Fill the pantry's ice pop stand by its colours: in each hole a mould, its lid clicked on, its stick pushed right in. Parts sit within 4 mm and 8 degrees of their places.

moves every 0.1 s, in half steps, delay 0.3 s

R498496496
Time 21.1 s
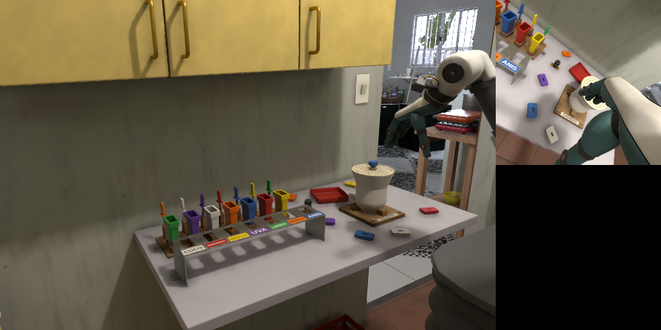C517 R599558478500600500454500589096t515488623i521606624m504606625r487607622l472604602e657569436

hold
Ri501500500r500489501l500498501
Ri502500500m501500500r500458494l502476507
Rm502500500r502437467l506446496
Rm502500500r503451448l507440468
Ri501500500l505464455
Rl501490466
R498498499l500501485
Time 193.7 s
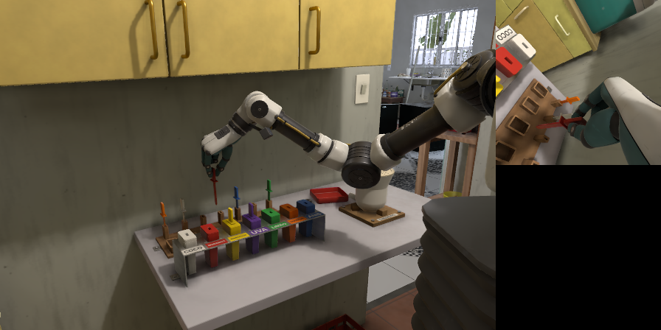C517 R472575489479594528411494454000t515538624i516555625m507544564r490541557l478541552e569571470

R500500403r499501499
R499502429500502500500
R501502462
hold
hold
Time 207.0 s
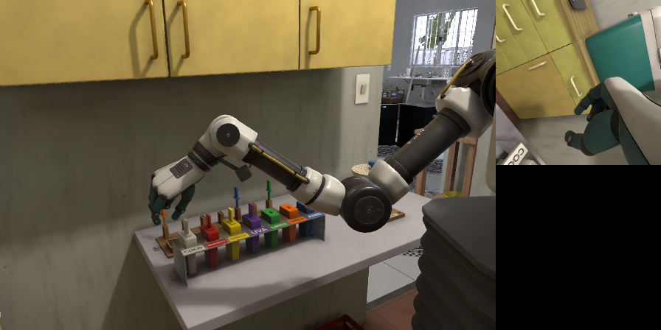C517 R452581432466590527426492433015t515525625i516568625m507543574r490540566l478539560e554572423

B507507485
B513512473
B518517463
B523522454
B528526444
B532528436
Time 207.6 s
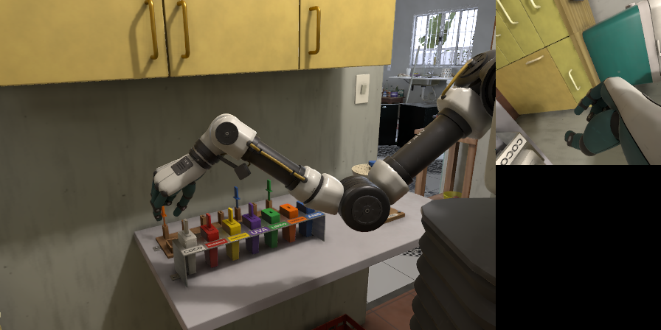C517 R452580439468590529422492438015t515525625i516568625m507543574r490540566l478539560e552572423

B535531430
B537533425
B540535419
B541535418
B542536417
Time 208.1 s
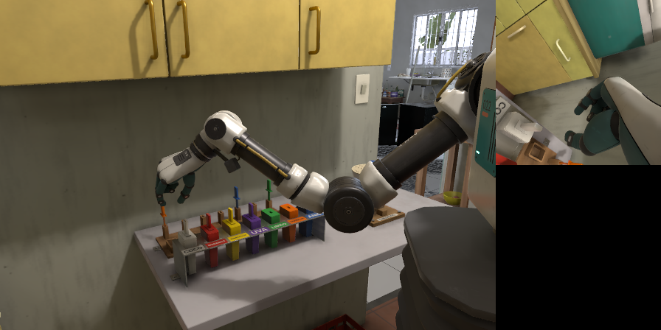C517 R451580462476590536410492458015t515525625i516568625m507543574r490540566l478539560e545572423

B541536418
B540535421
B538533424
B536531429
B532528436
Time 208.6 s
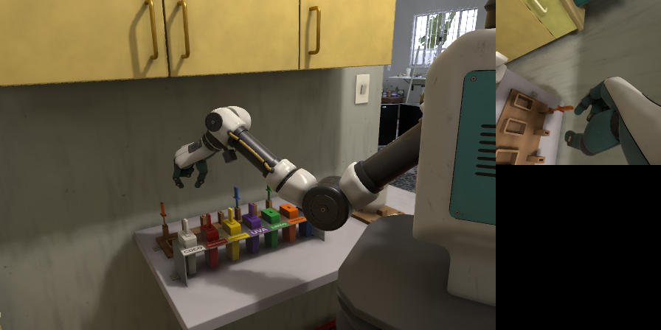C517 R458581490487590542401493486015t515525625i516568625m507543574r490540566l478539560e537572426

B527525444
B523521453
B518517464
B513512474
B507507484
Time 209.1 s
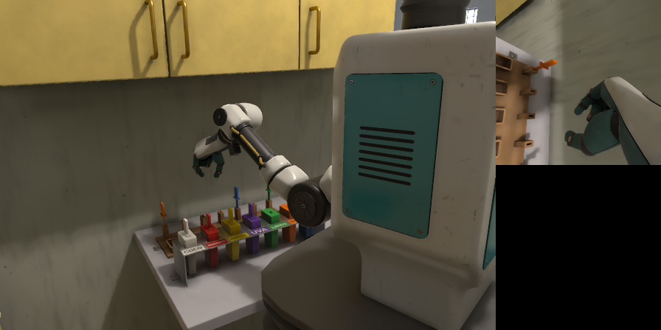C517 R469581510497590543401493509015t515525625i516568625m507543574r490540566l478539560e532572429

hold
hold
hold
hold
hold
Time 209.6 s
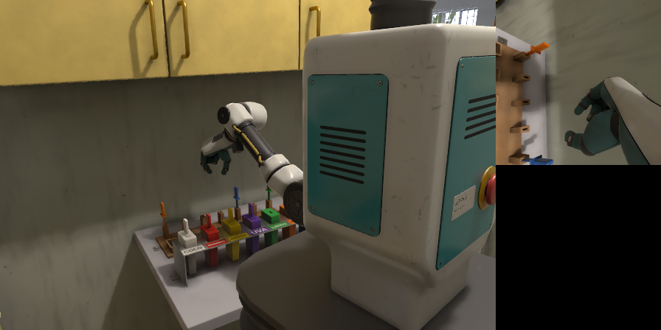C517 R473580514499590543401492514015t515525625i516568625m507543574r490540566l478539560e531572430

hold
R500496497
hold
hold
hold
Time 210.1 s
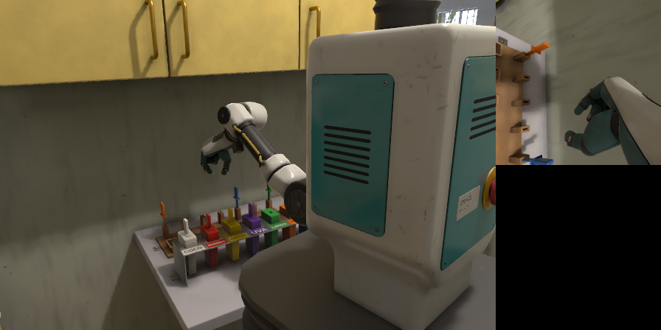C517 R472581514499590543401493514015t515525625i516568625m507543574r490540566l478539560e531572430

hold
R483498489500494500500
R464500480500486500500
R440506468500476500500
R426512461500468497500
R418518457500462497500
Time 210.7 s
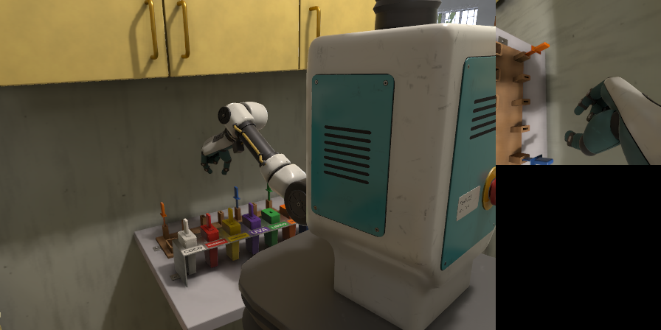C517 R471581513498590543401492511015t515525625i516568625m507543574r490540566l478539560e530571430

R420520459500460497500
R423522461500458500500
R423522461500458500500
R421524460500460500500
R421524460498462499500
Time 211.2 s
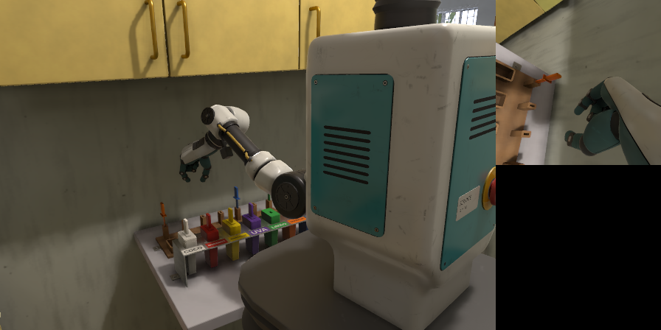C517 R453585505488590541401495484015t515525625i516568625m507543574r490540566l478539560e522565429

R432520463500470500500
R448514472500478500500
R471508481500488500500
hold
hold
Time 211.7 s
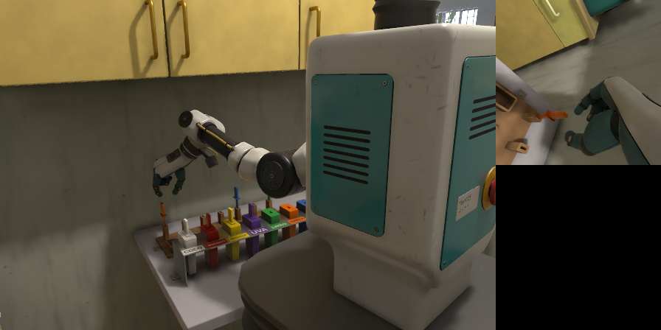C517 R435591497477591535411495455015t515525625i516568625m507543574r490540566l478539560e515554432

hold
hold
R503502505500502500500
R505508509500504503500
R506520508
R504530501
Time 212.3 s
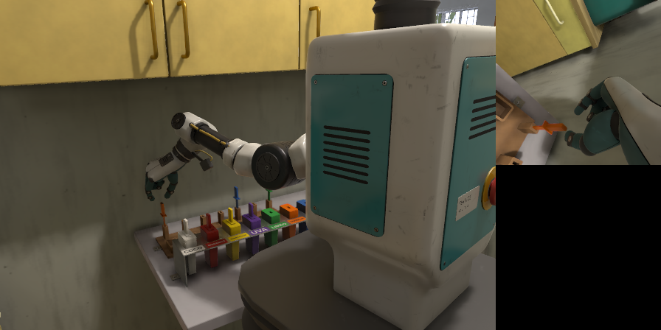C517 R433592495476591534412495452015t515525625i516568625m507543574r490540566l478539560e514553432

R501536498
R500532497
R500524497
hold
R500502497
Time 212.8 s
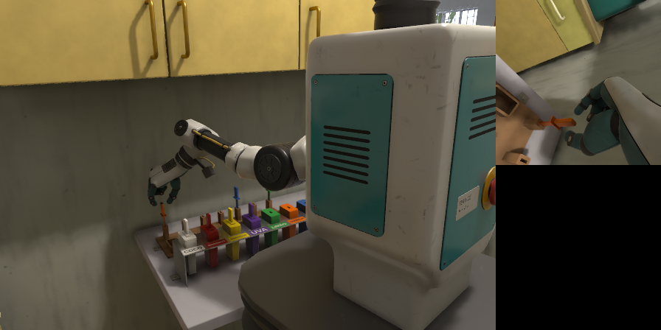C517 R433600497476591535412494454015t515525625i516568625m507543574r490540566l478539560e515554433

hold
hold
hold
Rt500507499i499496500
hold
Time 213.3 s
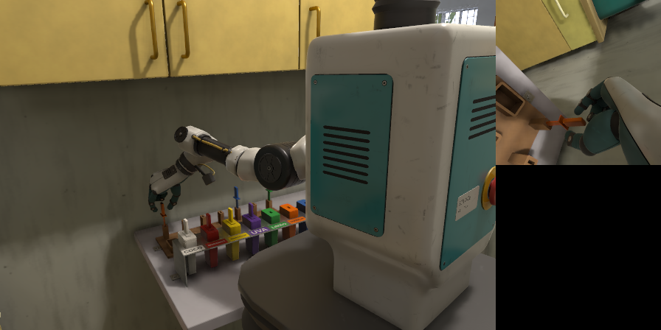C517 R433602497475591535412494454015t515525625i516568625m507543574r490540566l478539560e516553433

Rt500506500i500495500
Rt500503500i500495500
Rt500503500i500495500
Rt500504500i500495500
Rt500504500i500495500
Rt500504500i501495500
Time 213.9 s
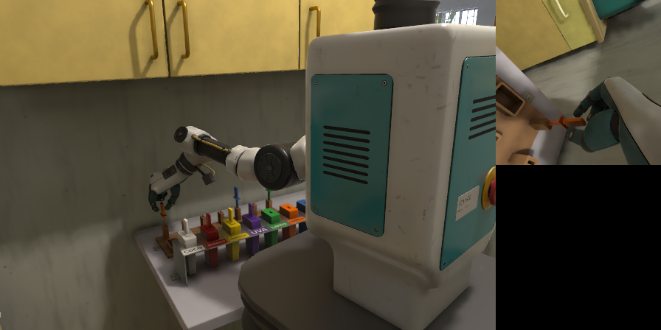C517 R433602497475591535412494454005t515533624i515562626m507543574r490540566l478539560e516553433

Rt500504500i501494500
Rt500502499i500497499
Rt501507498i501492497m500500499r500500499l500501499
Rt502513495i502488494m500500497r500500497l501500497
R500492497t502515495i503487495l501501497
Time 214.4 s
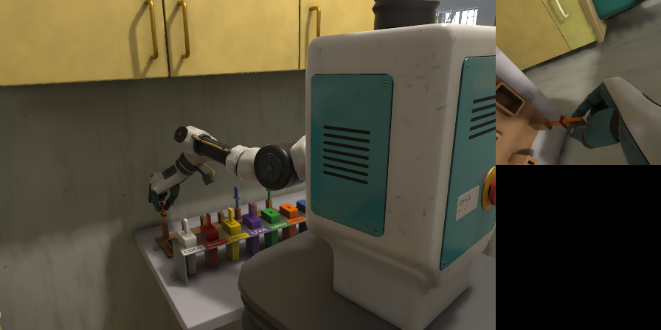C517 R433602497475590535412494454000t515537625i516556626m507543574r490540566l478539560e515553433

R500478497m500500497r500500497
R500456497i502486495m500500497r500500497l501500498
R501426496m500500497r500500497l500500498
R505404497m500500497r500500497l500500498
R528404495
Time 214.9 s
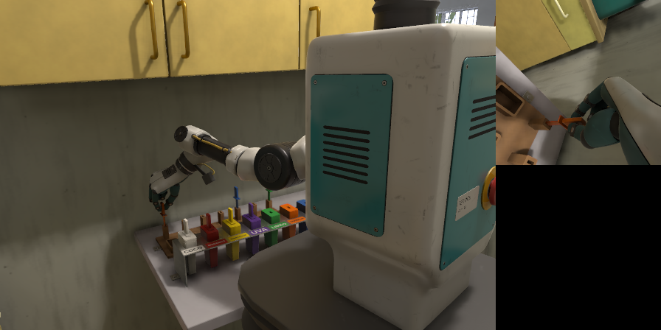C517 R433600497475591535412494454000t515538624i518555626m507543570r490540562l479540556e515553433

R556420492m500500497r500501497l500501498
R589448491
R608466489m500500497l500501498
R618480487m500501498r499501499
R622482488
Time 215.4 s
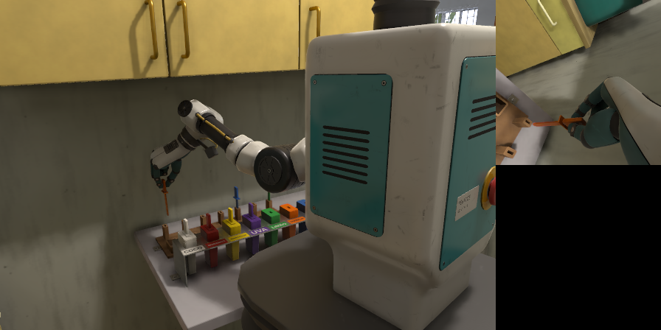C517 R442580496475590535412494454000t515538624i516555625m507543565r490541558l479541553e518559432

R621482487498500499500
R621482487m500501499r500501499l500501499
R621484487
R621484489
R623484491499502502500
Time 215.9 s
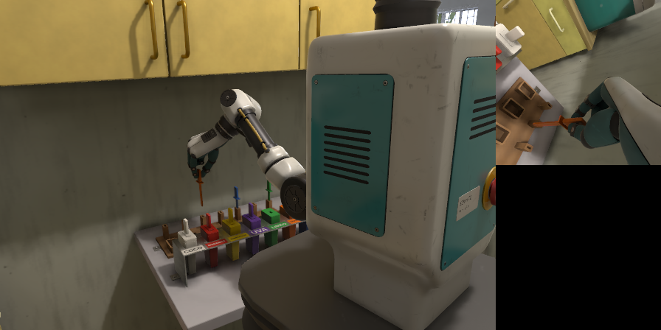C517 R468576494475590535411494454000t515538624i516555625m507544564r490542557l478541552e535573432

R622484488
R621484487
R615486487
R607494488
R597504490
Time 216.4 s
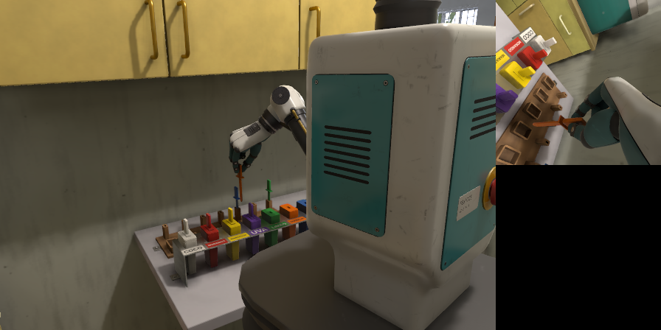C517 R497572492475590535411493455000t515538624i516555625m507545563r490542556l478542551e568579440

R581510490
R566514493
R545512493
R522508495
hold
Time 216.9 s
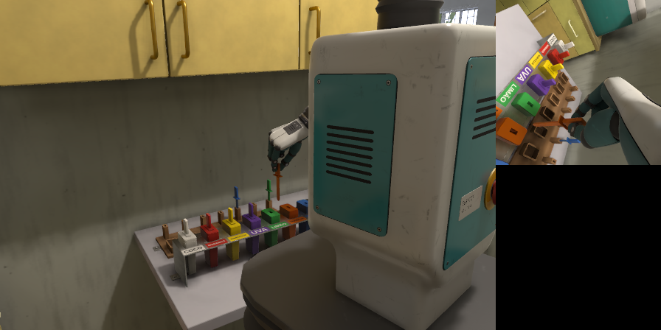C517 R521573490475590535411493455000t515538624i516555625m507545563r490542556l478542551e611563443

hold
hold
hold
hold
R497496500
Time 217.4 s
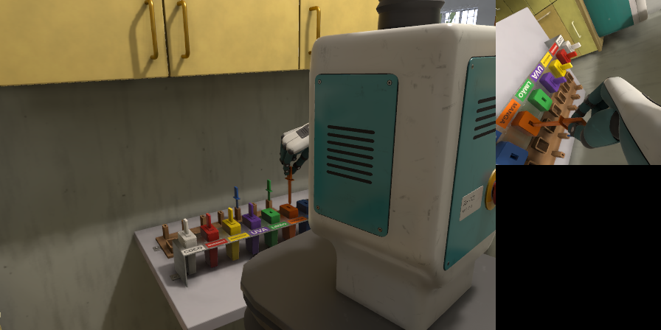C517 R525575489475590535411493455000t515538624i516555625m507545563r490542556l478542551e618557442

hold
hold
hold
R498500496499502502500
R498504496497504503500
R498510496
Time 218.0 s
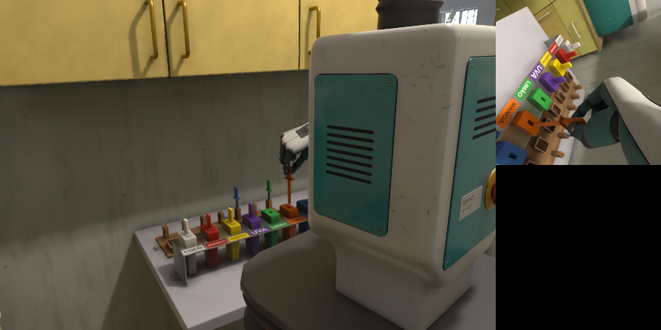C517 R525574489475590535411493455000t515538624i516555625m507545563r490542556l478542551e618558443

R497514497
R497524497
R498530499
R498522499
R498514499500500500500
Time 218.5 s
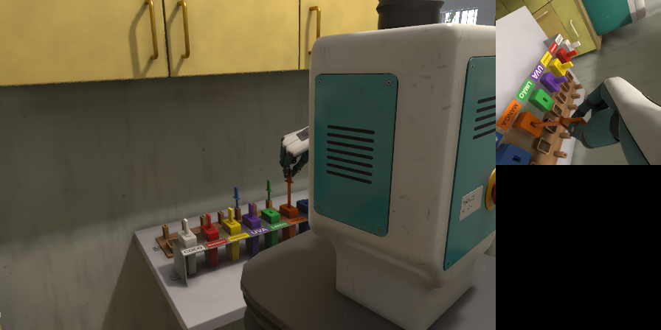C517 R525578489474590534410491457000t515538624i516555625m507545563r490542556l478542551e619559441

R498506499t504514495r500501500
hold
hold
R498510499
R497522500500502500500
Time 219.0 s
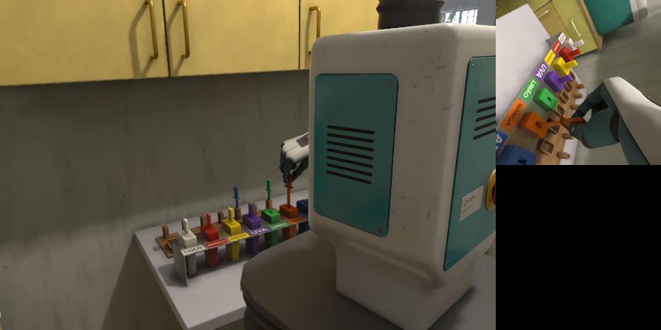C517 R525580489474590534410490457000t515538624i516555625m507545563r490543556l478542551e619560440

R499536502
R499544502498504499500
R499550502
R498552499
R498550499
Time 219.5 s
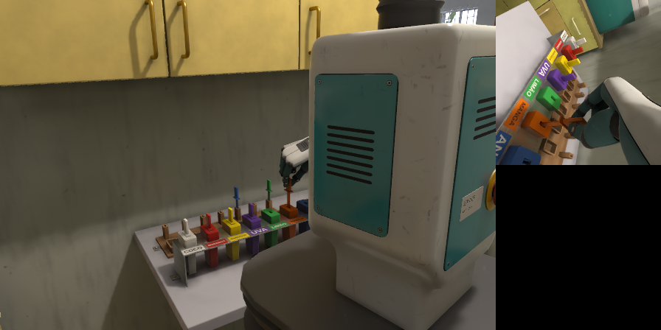C517 R525585489474590535410490458000t515538624i516555625m507545563r490543556l478542551e618564438

R498546499
R500538500
R500528500
R500518500
hold
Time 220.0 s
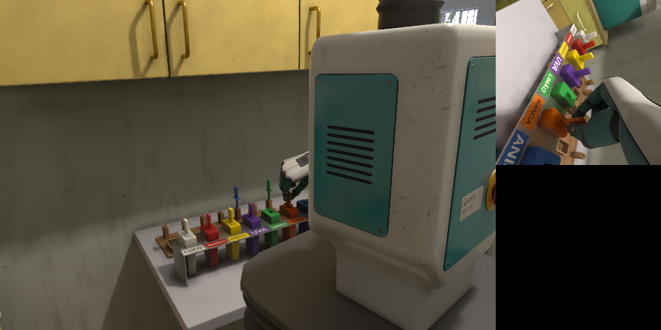C517 R525595489474590535410490458000t515538624i516555625m507545563r490543556l478542551e614571433

hold
R500508500498500499500t504510497i502490496
R500502500t501503499i500496499
R499498502t500499500i500501500
R497492500t500497500i500503500
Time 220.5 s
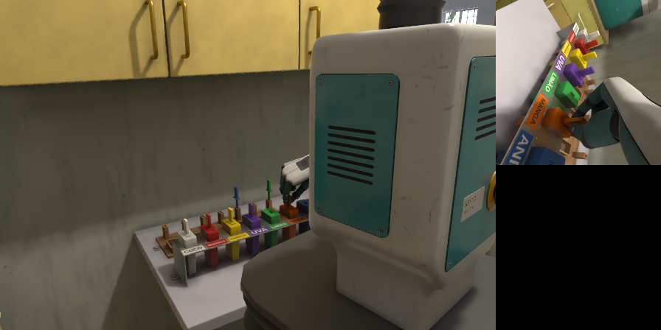C517 R525596489474590535410490458000t514538624i516555626m507545563r490543556l478542551e615571432

R497476500t500495500i499504500
R497458503t501487500i499512499m500498503r500498503l501498502
R494438516t501490500m500499503r500498506l501497504
R490432536i500507500m499499507r500498506l500499504
R482450571i500501500m499500506r500500502l500499503
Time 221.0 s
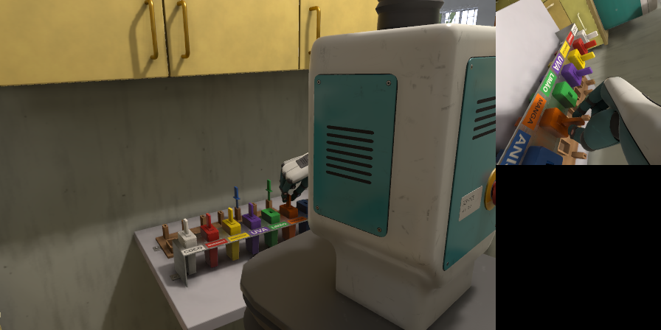C517 R525592490474590535410490458007t514532624i515562626m507545564r490542557l478541551e615569434

R479480597500498500500m500501504r500500502
R473506610i500499500m500501503r500500502l500500502
R474518612500498500500m500500502l501500502
R474524609500498500500m500500502r500500502
R475524607500498500500m500500502r500500502l500500502
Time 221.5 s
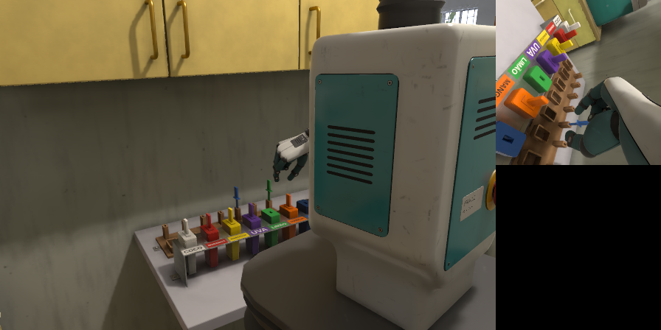C517 R521584507474590534410490458016t515525624i515569625m506544571r490541563l478539556e598570444

R479522597l500500502
R481520588501498498500
R485516574
R488512558
R493508539
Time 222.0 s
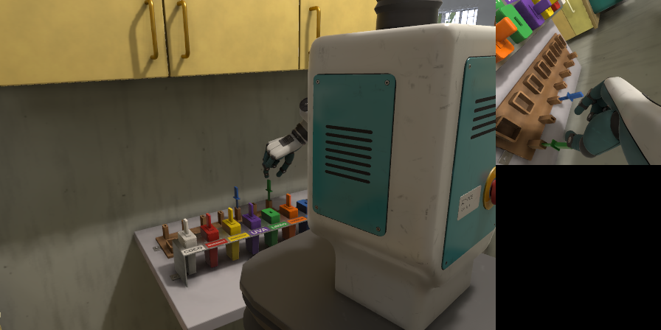C517 R515590532473591532411489456016t515525624i515569625m506544574r490541566l478539559e573562456

hold
hold
hold
hold
R500496497
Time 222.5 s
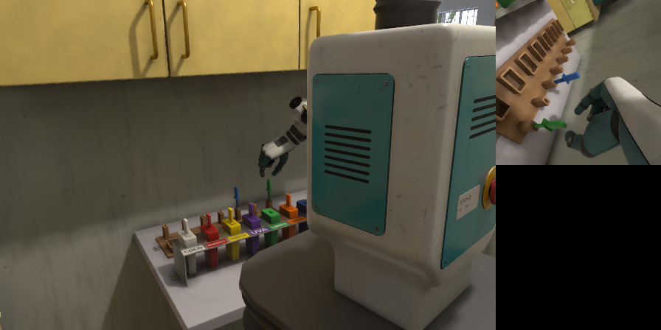C517 R514593541473591533411490455016t515525624i515569625m506544574r490541566l479539559e563552461

hold
R500506497500498500500t500504500i500496500
R501522496502496501500
R501536496i500495500
R501540496503498500500t500503500i500495500
R501532496i500495500
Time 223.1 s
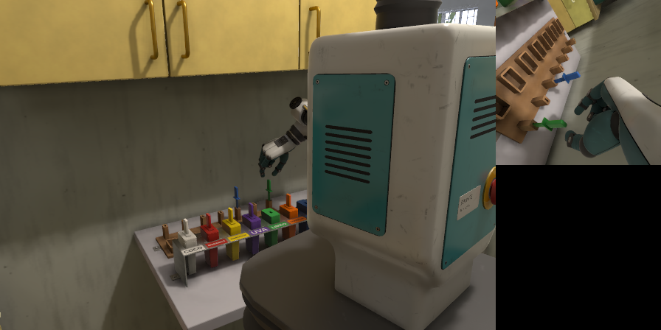C517 R514594541473591533411490455013t515527624i515567625m506544574r490541566l479539559e563551461

R500518494t500503500i500495500
R500506494t500503500i500495500
R500498494t500503500i501495500
R501494496t500503500i501495500
R501494496t500503501i501494500
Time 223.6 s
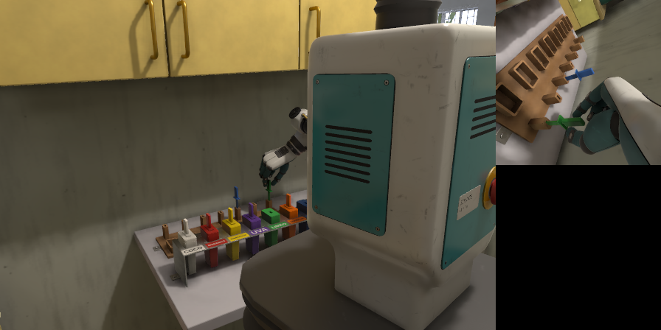C517 R514602541472590533412490454004t515532624i516558626m506544574r490541566l479539559e561551461

Rt500503501i500499500
Rt500504500
R501486496t500503499i501494498
R501468496t501508497i502487496m500499499r500500499l500500499
R500438494t501512496i503482494m500500497r500500497l501500497
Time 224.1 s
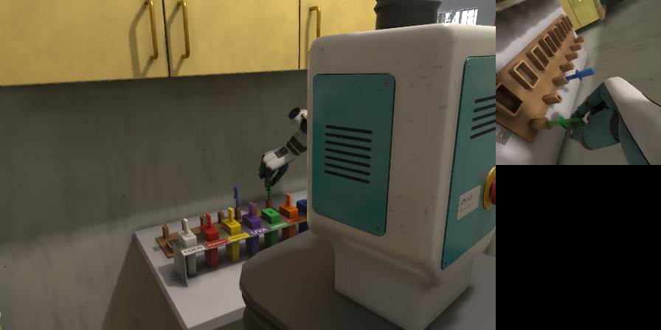C517 R514602541472590533412490454000t515535625i516555626m506544574r490541566l479539559e561551461

R500410494t502515495i503483494m500500497
R499400483m500500497r500500497l501501497
R500412463t502516494i501485494m500500497r500500497
R499434439m500500497l500500498
R497452417t503515495m500500497r500500497l500500498
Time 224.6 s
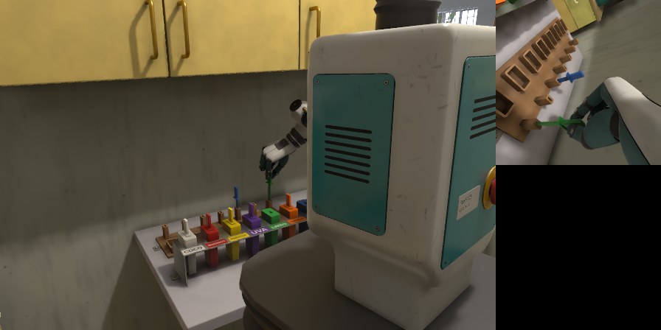C517 R514588540472590534412490454000t515536625i520552626m506544571r490541562l479539556e564552461

R497464401
R495472388t504515495m500500497r500501497l500501498
R492474379500500500500
R492478373m500500497l500501498
R493482371500500497500t504515495m500501498r499501499
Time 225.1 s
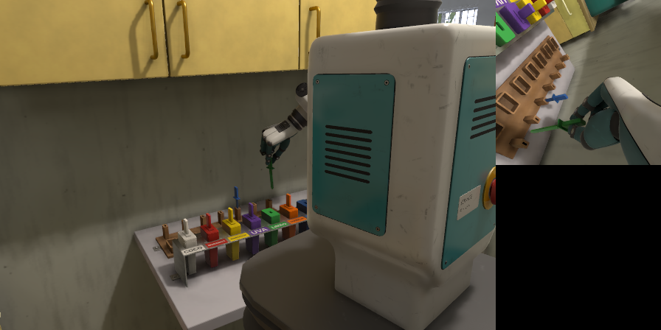C517 R514577524473590534412491454000t514536624i518552626m506544567r490541559l479540553e577565453

R493490374
R494496380
R495500397t504515495r500501499l500501500
R494502420
R496502452
